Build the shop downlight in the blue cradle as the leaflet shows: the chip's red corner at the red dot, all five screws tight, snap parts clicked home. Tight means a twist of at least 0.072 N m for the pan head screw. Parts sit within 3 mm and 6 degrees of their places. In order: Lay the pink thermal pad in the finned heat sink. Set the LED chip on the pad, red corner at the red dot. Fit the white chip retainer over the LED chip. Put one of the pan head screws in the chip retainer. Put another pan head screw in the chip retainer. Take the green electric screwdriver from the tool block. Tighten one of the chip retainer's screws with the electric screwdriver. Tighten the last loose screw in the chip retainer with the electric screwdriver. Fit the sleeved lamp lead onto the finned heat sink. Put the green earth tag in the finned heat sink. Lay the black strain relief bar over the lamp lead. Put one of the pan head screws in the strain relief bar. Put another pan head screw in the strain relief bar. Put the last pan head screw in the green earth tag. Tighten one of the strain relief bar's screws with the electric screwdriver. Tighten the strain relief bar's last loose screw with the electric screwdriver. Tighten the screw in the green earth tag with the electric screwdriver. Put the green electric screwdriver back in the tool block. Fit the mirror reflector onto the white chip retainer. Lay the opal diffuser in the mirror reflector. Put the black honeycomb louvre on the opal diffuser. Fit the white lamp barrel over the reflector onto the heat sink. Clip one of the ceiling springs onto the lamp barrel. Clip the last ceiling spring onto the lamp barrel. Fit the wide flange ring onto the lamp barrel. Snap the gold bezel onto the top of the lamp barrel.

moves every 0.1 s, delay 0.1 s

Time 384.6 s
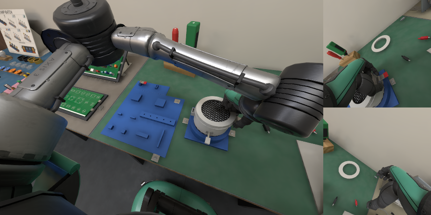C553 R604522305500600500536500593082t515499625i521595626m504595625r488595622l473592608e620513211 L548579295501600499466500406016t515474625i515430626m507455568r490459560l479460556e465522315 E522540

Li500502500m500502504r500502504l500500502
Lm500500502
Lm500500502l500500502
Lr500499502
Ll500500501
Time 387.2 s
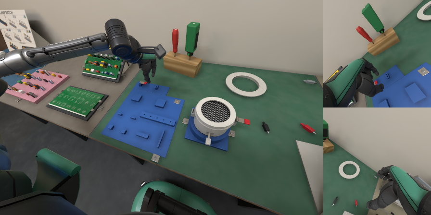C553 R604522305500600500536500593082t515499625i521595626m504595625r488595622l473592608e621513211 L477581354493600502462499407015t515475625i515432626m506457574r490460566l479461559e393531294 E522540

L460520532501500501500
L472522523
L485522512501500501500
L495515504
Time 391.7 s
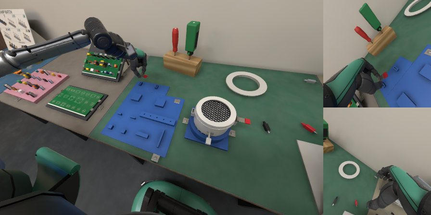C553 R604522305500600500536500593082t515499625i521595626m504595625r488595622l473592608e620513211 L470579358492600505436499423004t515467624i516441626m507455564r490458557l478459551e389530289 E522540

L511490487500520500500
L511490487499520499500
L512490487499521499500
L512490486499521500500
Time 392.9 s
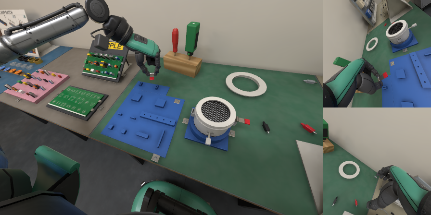C553 R604522305500600500536500593082t515499625i521595626m504595625r488595622l473592608e621513211 L485568342498600508400499499004t515467624i516441626m507455564r490458557l478459551e393528294 E522540

L512493487500520500500
L512493487499520500500
L512494487499520500500
L511495488500519500500
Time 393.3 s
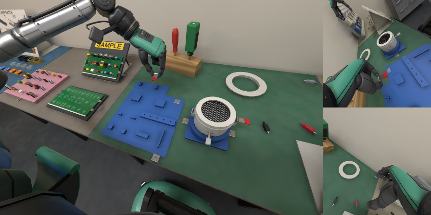C553 R604522305500600500536500593082t515499625i521595626m504595625r488595622l473592608e621513211 L491564336501600508405499531004t515467624i516441626m507455564r490458557l478459551e399527300 E522540

L507497492500512500500
L502499496500505500500e503496502
hold
hold
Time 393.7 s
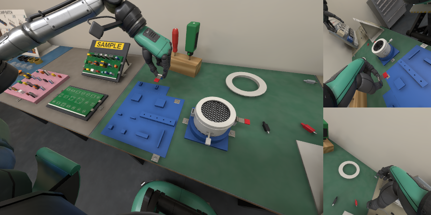C553 R604522305500600500536500593082t515499625i521595626m504595625r488595622l473592608e620513211 L493564333503600508410499545004t515467624i516441626m507455564r490458557l478459551e401526301 E522540

L500500500
L503500498500504500500
L507498492500512500500
L511497488500518500500
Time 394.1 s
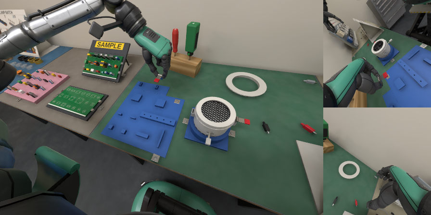C553 R604522305500600500536500593082t515499625i521595626m504595625r488595622l473592608e621513211 L494564333503600508411499546004t515467624i516441626m507455564r490458557l478459551e402526302 E522540

L512497486500520500500
L512498487500520500500
L512499486500520501500
L512500487500520501500
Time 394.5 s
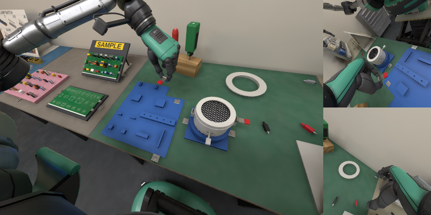C553 R604522305500600500536500593082t515499625i521595626m504595625r488595622l473592608e620513211 L498563328505600507426499568004t515467624i516441626m507455564r490458557l478459551e408526306 E522540

L512500486500521500500e521496511
L512500487500521500500
L512499487500520500500
L512500487500520500500
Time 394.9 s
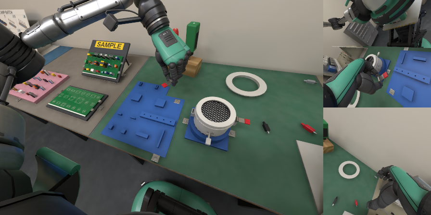C553 R604522305500600500536500593082t515499625i521595626m504595625r488595622l473592608e620513211 L503563322506600505449499586004t515467624i516441626m507455564r490458557l478459551e416525310 E522540

L512500486500520500500
L512499486500520500500
L512499487500520500500e524497507
L512500487500520500500e524496506
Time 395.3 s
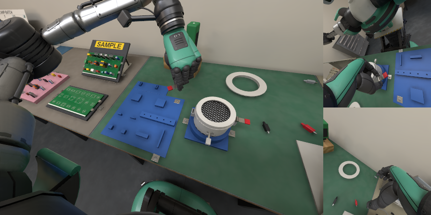C553 R604522305500600500536500593082t515499625i521595626m504595625r488595622l473592608e620513211 L509562316508600503478499598004t515467624i516441626m507455564r490458557l478459551e427525314 E522540

L512500486501520500500
L512500486501521500500
L512499487500521500500
L512501487500520500500
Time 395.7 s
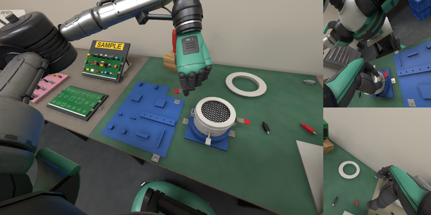C553 R604522305500600500536500593082t515499625i521595626m504595625r488595622l473592608e621513211 L513563312508600502504498600004t515467624i516441626m507455564r490458557l478459551e435525316 E522540

L512504487500519500500
L509511489500515500500e519501502
L505518494500509501500
L502518498501504500500
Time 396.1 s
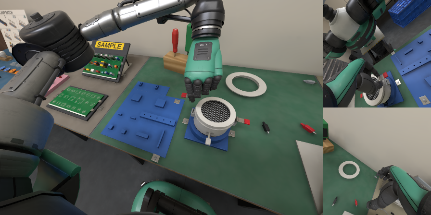C553 R604522305500600500536500593082t515498625i521595626m504595625r488595622l473592608e620513211 L518565306508600499531498595004t515467624i516441626m507455564r490458557l478459551e445526317 E522540

L501510499
hold
hold
hold
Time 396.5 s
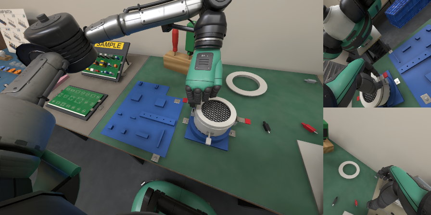C553 R604522305500600500536500593082t515499625i521595626m504595625r488595622l473592608e620513211 L518569306509600499533498594004t515467624i516441626m507455564r490458557l478459551e445527317 E522540

hold
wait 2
L500501499503500500500
L500503498507500499500
L499505496511500499500
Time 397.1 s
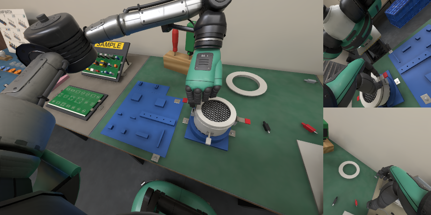C553 R604522305500600500536500593082t515499625i521595626m504595625r488595622l473592608e620513211 L518569306508600502533495594004t515467624i516441626m507455564r490458557l478459551e444526317 E522540

L499506495513500499500
L500508496510499499500
L500510498506500499500
L500509500
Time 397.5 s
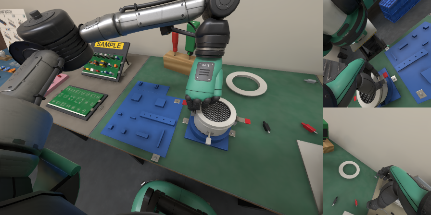C553 R604522305500600500536500593082t515498625i521595626m504595625r488595622l473592608e620513211 L518572305510598516532482593004t515467624i516441626m507455564r490458557l478459551e443525317 E522540

L499505500
hold
hold
L500500500
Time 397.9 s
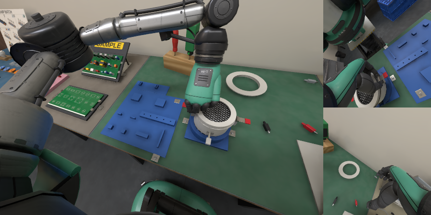C553 R604522305500600500536500593082t515499625i521595626m504595625r488595622l473592608e620513211 L518574305510598518533480592004t515467624i516441626m507455564r490458557l478459551e443526317 E522540

hold
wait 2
L500501499e500496499
L500502499e500498500
L500502498e500499500
